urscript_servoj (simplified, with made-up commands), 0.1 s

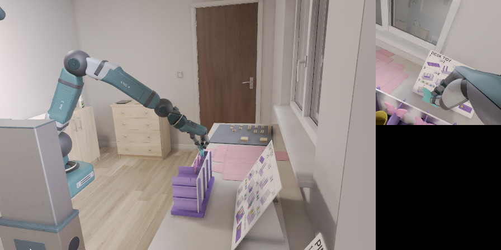R joints 73 17 111 7 29, 264 -552 272, 33 -9 -94, -9 -99 7, 0, tips 15 37 124, 21 50 125, 4 52 124. Torso joints 649. Base. Camera -766 -764 669, 93 24 -28, 24 -97 -5
servoj([1.2664, 0.3032, 1.9337, 0.1233, 0.5044])
rq_move(255)
set_thumb([0.015, 0.037, 0.124])
set_index([0.021, 0.050, 0.125])
set_middle([0.004, 0.052, 0.124])
set_torso([0.649])
set_base([0.000, 0.000, 0.0000])

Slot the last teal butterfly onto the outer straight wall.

servoj([1.2651, 0.3042, 1.9328, 0.1236, 0.5047])
set_thumb([0.017, 0.051, 0.119])
set_index([0.020, 0.047, 0.124])
set_middle([0.004, 0.049, 0.123])
set_base([-0.034, 0.000, -0.0026])
